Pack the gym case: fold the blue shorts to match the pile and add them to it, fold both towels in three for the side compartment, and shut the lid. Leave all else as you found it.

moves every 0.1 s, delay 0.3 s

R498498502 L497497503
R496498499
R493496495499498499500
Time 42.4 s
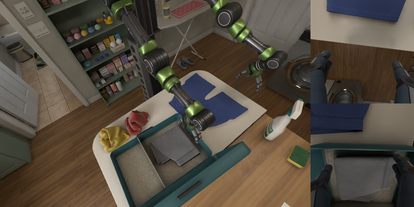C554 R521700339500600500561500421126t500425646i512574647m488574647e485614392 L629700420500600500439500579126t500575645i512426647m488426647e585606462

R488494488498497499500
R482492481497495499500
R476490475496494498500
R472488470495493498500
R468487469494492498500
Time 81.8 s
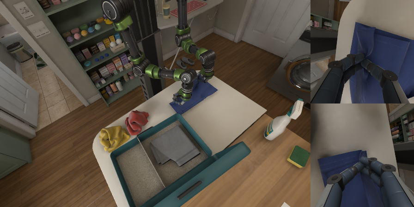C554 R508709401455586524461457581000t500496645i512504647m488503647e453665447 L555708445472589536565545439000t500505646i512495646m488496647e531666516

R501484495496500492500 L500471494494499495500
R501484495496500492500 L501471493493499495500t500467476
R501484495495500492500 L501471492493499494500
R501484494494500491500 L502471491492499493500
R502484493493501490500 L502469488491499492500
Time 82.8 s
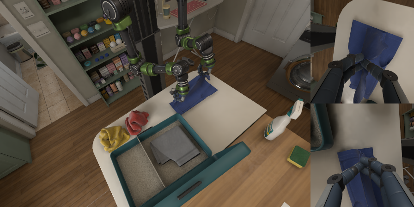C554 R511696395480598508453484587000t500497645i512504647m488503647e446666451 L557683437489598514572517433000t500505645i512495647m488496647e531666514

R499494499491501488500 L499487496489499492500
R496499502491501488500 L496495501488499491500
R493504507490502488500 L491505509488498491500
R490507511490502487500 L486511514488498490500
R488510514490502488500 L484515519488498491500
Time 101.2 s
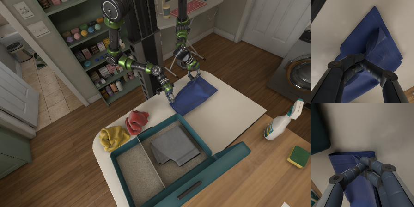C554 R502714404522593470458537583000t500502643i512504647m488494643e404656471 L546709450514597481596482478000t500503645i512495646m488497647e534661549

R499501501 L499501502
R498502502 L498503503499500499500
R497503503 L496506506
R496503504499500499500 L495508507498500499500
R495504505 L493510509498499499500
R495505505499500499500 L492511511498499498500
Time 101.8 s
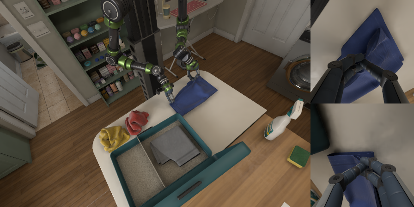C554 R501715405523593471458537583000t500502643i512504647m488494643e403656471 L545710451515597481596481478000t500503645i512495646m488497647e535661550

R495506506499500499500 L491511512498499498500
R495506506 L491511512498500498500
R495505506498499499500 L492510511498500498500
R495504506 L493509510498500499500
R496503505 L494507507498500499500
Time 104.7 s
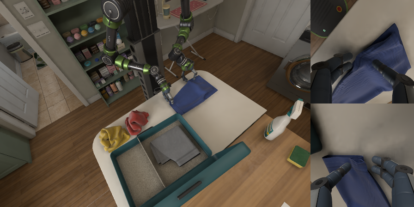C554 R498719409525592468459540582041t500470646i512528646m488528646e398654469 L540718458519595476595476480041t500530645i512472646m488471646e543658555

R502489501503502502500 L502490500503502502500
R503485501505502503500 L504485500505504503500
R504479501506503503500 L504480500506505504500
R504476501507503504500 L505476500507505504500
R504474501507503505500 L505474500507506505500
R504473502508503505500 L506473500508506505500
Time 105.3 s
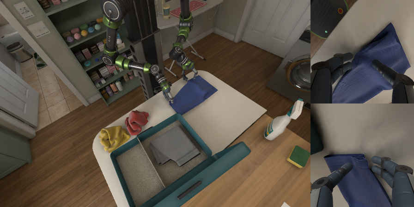C554 R498715409522593471460535584040t500471646i512528646m488528646e400655469 L541715458516596479595479476041t500529645i512472646m488472646e541658556

R504474502508503505500 L506475501507506505500
R503477502507503505500 L505478501507505504500
R503481501505502504500 L503482500506504503500
R502485501504502503500 L502486500504503502500
R501491501 L502491500502502501500
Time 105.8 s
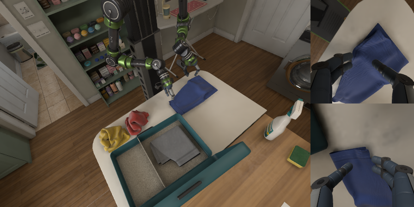C554 R500703410513597482462522590040t500471646i512528646m488528646e406658468 L543703459507599490593490465041t500529645i512472646m488472646e535659555

L501495501501501501500
hold
R500499500
hold
Rt500499500i500501500m500501500 Lt500502500i500498500m500498500
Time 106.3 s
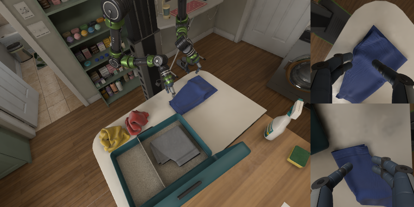C554 R501699410511598486463517591040t500471646i512528646m488528646e409659467 L544699459504600494592494462041t500529645i512472646m488472646e533660553

R501500501501501499500t500491500i500509500m500509500 L500500500500498500500t500510500i500490500m500490500
R502501502502503497500t500490500i500510500m500510500 L501501500499496501500
R504502504504506495500 L503503501497492502500
R505503506506509493500 L505504501495488503500
R507503508508511490500 L507505501494484504500
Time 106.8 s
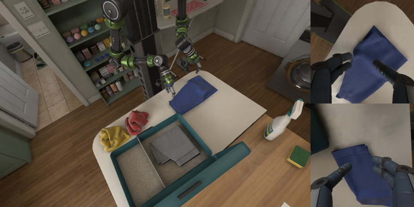C554 R501699410512598486465517592052t500465646i512534646m488534647e410659467 L544699459504600494593494463054t500536645i512466646m488465646e533660553

R508504508509513488500 L508505501494482505500
R509503508510514487500 L509505500493480505500
R509502508510515487500 L509505499493479505500
R510501508511516487500 L509504498492479505500
R510501507511516487500 L510504497492480505500
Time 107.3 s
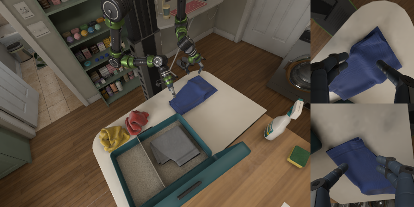C554 R505700413525597494483510598060t500461646i512538646m488538646e409659468 L547701459500599486599498486060t500539645i512462646m488462646e530660554

R511500505510516487500 L511503496491480505500
R511500504510516487500 L512503495491480505500
R512500503510516487500 L512502494491479505500
R511500501511516487500 L512502493491480505500
R511499500511516488500 L512501491491480504500
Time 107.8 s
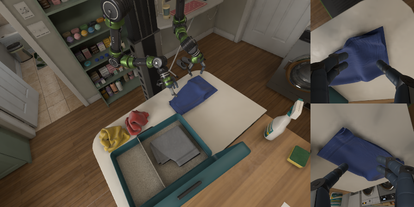C554 R510701416544590501508496600060t500461646i512538646m488538646e409659468 L551703457498596473598507518060t500539645i512462646m488462646e526660553

R511499500510516488500 L512500490490481504500
R511498500510516488500 L512499489490481504500
R511497499510516488500 L513498488490481505500
R511496498510517488500 L513498487489481505500
R511496497510517488500 L513497486489481505500
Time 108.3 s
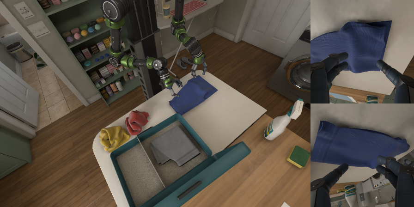C554 R516700416562578501531475592060t500461646i512538646m488538646e409659469 L557703451502591458586520547060t500539645i512462646m488462646e524661551

R510496497510517488500 L513497485489481504500
R509495496510516488500 L513495484489482505500
R509495496510516488500 L512495483488482505500
R509495495510517488500 L512493482488482505500
R509495495511517489500 L512492481488482505500
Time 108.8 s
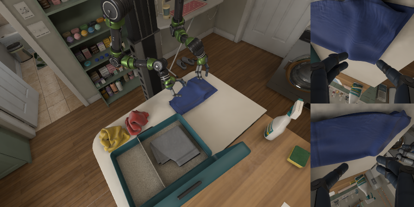C554 R520698415574567495545456578060t500461646i512538646m488538646e410659469 L563702445508584446570534563060t500539645i512462646m488462646e523662546

R508494495511517489500 L513491480488482505500
R508494494511516489500 L513491480488483506500
R507495494511517489500 L512491480488483507500
R507495493511517489500 L512490480487484507500
R507495494511517489500 L511489479487484507500
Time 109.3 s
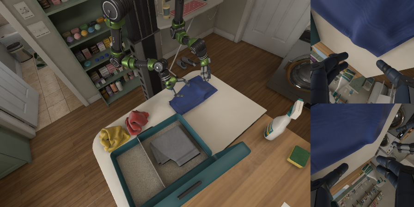C554 R525696412582555484553437556060t500461646i512538646m488538646e411659469 L569698436518574435547551572060t500539645i512462646m488462646e523664540

R507495494510516489500 L511488479488484507500
R506495494511516489500 L510489480488483507500
R506495494511516489500 L510489481488483508500
R506495494512517489500 L510490481489484508500
R506495495512517490500 L510489481489485509500
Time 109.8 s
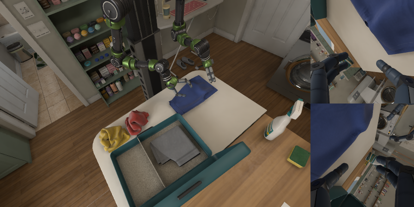C554 R528693408585543469551419528060t500461646i512538646m488538646e412660468 L574693426529563428520570569060t500539645i512462646m488462646e525665533

R505495495512516490500 L509490482490485509500
R505496495512516490500 L509490483490484509500
R504497495512516490500 L508492484490484509500
R504498496513516490500 L507493485490484510500
R504498497513516491500 L506494486491485511500
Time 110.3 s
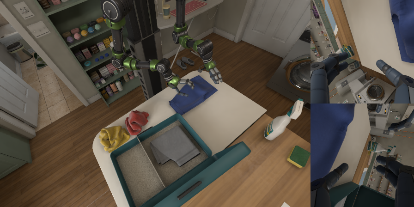C554 R531691405581536455541409500060t500461646i512538646m488538646e414661467 L579689417539556427493581558060t500539645i512462646m488462646e528666526

R505499498513516491500 L506494487492485511500
R505499499513516491500 L505495488493485511500
R504499500514516491500 L505497489493485511500
R503499500514516491500 L503498491493485512500
R502500502514516492500 L502499492494485512500
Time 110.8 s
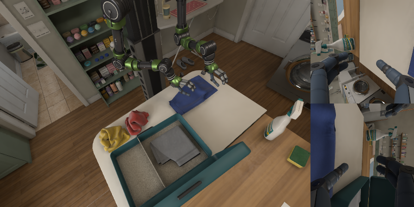C554 R532691403575535443526406476060t500461646i512538646m488538646e416662465 L581686411546554430470584545060t500539645i512462646m488462646e530666519

R502501503514515492500 L502501493495485513500
R502502504515515493500 L501503494496485513500
R503503504515515493500 L501504494497485513500
R503504505515515494500 L499505496498486513500
R503504506516515494500 L498505497498486513500
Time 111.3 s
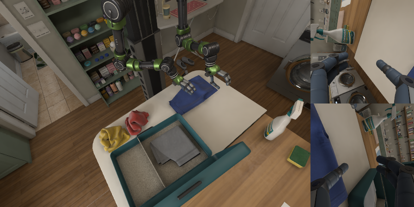C554 R534691403564539434505412452060t500461646i512538646m488538646e419663463 L583687407551558437445579528060t500539645i512462646m488462646e532666514

R503505507516515494500 L497507499499486513500
R502506509516515495500 L496509500500485514500
R501506510516515495500 L495509500500485514500
R501506511517515495500 L494510500500485514500
R501507513517515496500 L493511500501486514500
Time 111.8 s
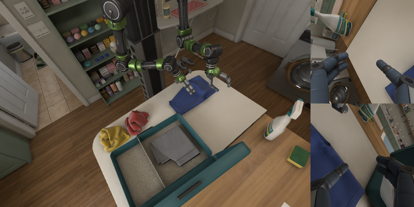C554 R535694406551551431482428433060t500461646i512538646m488538646e422664461 L582691406552569449424564510060t500539645i512462646m488462646e534665510

R501508514517515497500 L492511500502486514500
R500508515517515498500 L490511501503486514500
R500509516517515498500 L488512502503486514500
R500508518518514499500 L487512503504487515500
R499508519518514499500 L486511504504487515500
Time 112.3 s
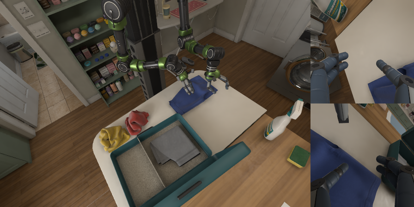C554 R535698411540564435463447424060t500461646i512538646m488538646e424664459 L579695406547579461413549495060t500539645i512462646m488462646e536665506

R499508519518514499500 L485511504505487515500
R498508520517514500500 L483511504505486514500
R498508522517514501500 L482510504506487514500
R498507523518514502500 L481509504507487515500
R498507524518514502500 L480509504507488515500
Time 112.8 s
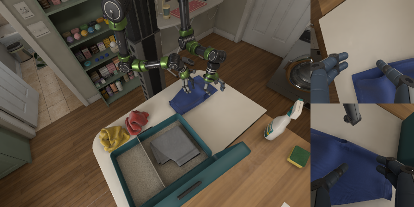C554 R535702420527581448443471423060t500461646i512538646m488538646e427665458 L572702408533592477407528477060t500539645i512462646m488462646e537664503

R498507524518514502500 L480509504507488515500
R498507525518513503500 L479508505508488515500
R499505526519512504500 L478506505509489515500
R499504527519512505500 L477505504510490515500
R499505526519512505500 L478506504509491515500
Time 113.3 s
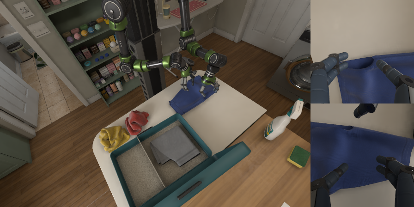C554 R534706431515594468428489432060t500461646i512538646m488538646e429665457 L563706410514599493408510461060t500539645i512462646m488462646e538663500

R498510522516511505500 L481510504508491512500
R498515517512509504500 L484516504506492508500
R498519512507507502500 L488519503503493504500
R498520509504505501500 L492520503501495502500
R498516505502504501500 L495515502500497500500
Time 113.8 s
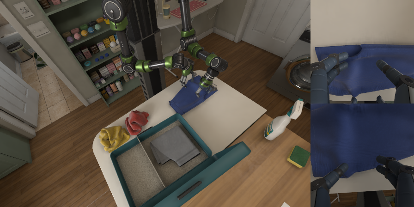C554 R534710440506599489418499442060t500461646i512538646m488538646e433666456 L555710412497600506413500451060t500539645i512462646m488462646e539663497

L498508502
R499503501 L499503501
L500501501500500500500
hold
hold
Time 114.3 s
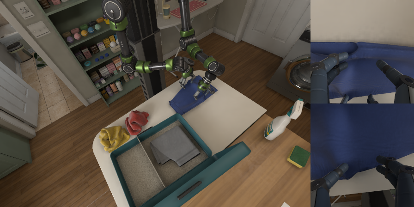C554 R533716443504600493415500447060t500461646i512538646m488538646e432665456 L553716413495600507415500447060t500539645i512462646m488462646e538663498

R500502500 L499501501
R501507499 L499506501
R501511498500499499500 L499510501
R502513497 L499512501
R501511498499500499500 L499510501
R501507499 L499507501
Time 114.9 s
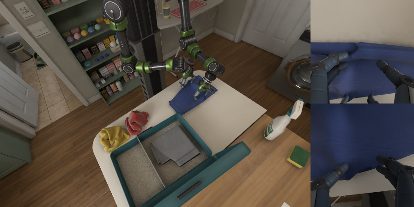C554 R534718442504600493416500446060t500461646i512538646m488538646e432665456 L552718413495600507415500447060t500539645i512462646m488462646e538663498

R500505500 L499504501
L499504501
Lt500500501i500500501
Rm500500501
R499502500
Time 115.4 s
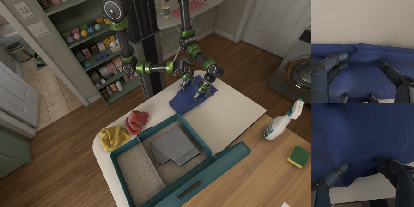C554 R534721442505600492416500446060t500461646i512538646m488538646e433665456 L552721413495600507415500447060t500539645i512462646m488462646e538663499

Lm500501501
Ri500500501 L500503501
L500503501501500500500
hold
Rt500499500 Lm500501500
hold
Rt500501500i500499500m500500501 Lt500499500i500501500m500502500
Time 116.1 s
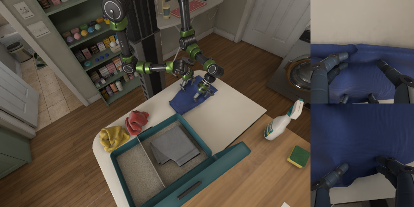C554 R534720442505600492416500446060t500461646i512538647m488538646e433666456 L552721413495600507416500447060t500539646i512462647m488462647e539663498

Rt500505500i500495500m500495501 Lt500495500i500505500m500505500
Rm500495500
Rt500505500i500495499 L499502501i500505500m500505500
Rt500505500i500494499m500495500 Lt500495500i500505500m500505500
Rt500505500i500494500m500495500 L500503502t500495500i500505500m500505500
Rt500505500i500495500 Lt500495500i500505500m500505500
R499503501t500505500i500495500m500495500 Lt500495500i500505500m500506500
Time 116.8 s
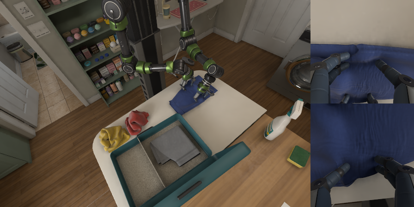C554 R534720441505600492416500446052t500465646i512533647m488536646e433666456 L552721412495600507415500447053t500536646i512466647m488465647e539663498

Rt500505500i500495500 Lt500495500i500505500
Rt500505500i500495500m500495501 Lt500495500i500505500m500506500
Rt500505500i500495500 Lt500494500i500505500m500506500
Rt500505500i500495500 Li500505500m500506500
Rt500506500i500495500m500495500 Lt500494500i500505500m500506500
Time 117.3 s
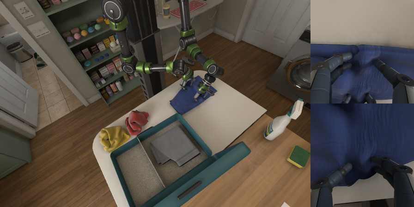C554 R534720441505600492416500447043t500470646i512527647m488533646e433665456 L552721412495600507415500447044t500532646i512471647m488471647e539663498

R499503501t500506500i500495500m500495500 L500502502t500494500i500505500m500506500
R499502501t500506500i500494500m500495500 Lt500494500i500505500m500506500
Rt500506500i500494500m500495500 L500503502t500494500i500505500m500506500
R499503501t500506500i500494500m500495500 Lt500494500i500505500m500506500
Rt500506499i500494499m500495500 L499503502t500494500i500505500m500506500
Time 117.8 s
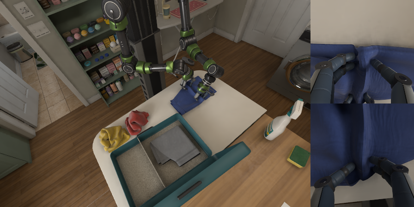C554 R534720441505600492416500446032t500477646i512521647m488529646e433666456 L552721412495600507415500447032t500526646i512478647m488478647e539663498

Rt500506499i500494499m500495500 Lt500494500i500505500m500506500
Rt500506499i500494499 Lt500494500i500505500m500507500
Rt500505500i500495500m500496500 Lt500494500i500505500m500507500
Rt500505500i500495500m500496500 Lt500494500i500505500m500507500
Rt500505500i500495500 L500503502t500494500i500505500m500507499
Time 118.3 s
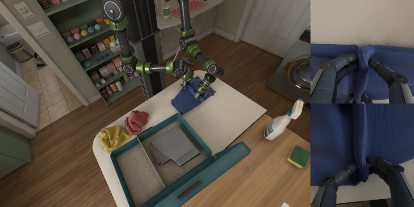C554 R534720441505600492416500446019t500484645i512515647m488524646e433666456 L552721412495600507415500447019t500520646i512484647m488484647e539663498

Rt500505500i500494500m500496501 Lt500494500i500505500m500507499
Rt500501500i500493500 Lt500499499i500506499m500507499
Ri500492499m500496500 L500503502i500506499m500507499
Rt500500499i500497498m500495500 Li500506499m500507499
R499503501m500494500 Li500506500m500503499
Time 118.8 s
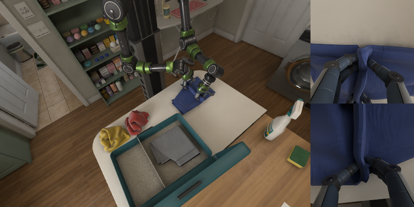C554 R534720441505600492416500447013t500486646i512512648m488521647e433665456 L552720412495600507415500447008t500515646i512490647m488491648e539663498

Lt500499500i500506500
R499502501m500495500 L499502501t500499500i500506500
Rt500509497i500492497m500494498 Lt500492497i500507497m500508497
Rt500521489i500482492m500485493 L499503501t500479490i500516491m500518491
R500503501t500531481i500474486m500476488 Lt500468482i500525485m500526485
Rt500530481i500472486m500477489 Lt500467480i500526484m500527484
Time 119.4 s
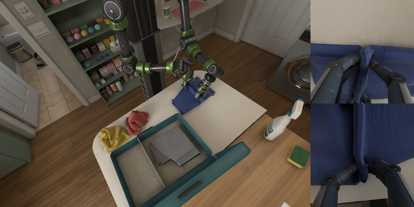C554 R534720441505600492416500446012t500485646i512511647m488517647e432666456 L553720413495600507416500447007t500518646i512494648m488493647e539663498

R499502501i500472485
Lt500468481
hold
R499503502 L499503501
hold
hold
